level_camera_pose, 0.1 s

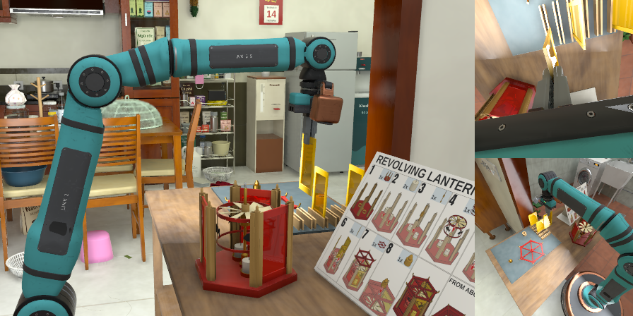R 191 236 1329, -4 100 0, 97 4 25, 3. Camera 491, 0 21 98, 100 -1 0
R548559582496600500597504525003

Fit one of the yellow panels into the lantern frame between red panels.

R542549564497600500597503525000
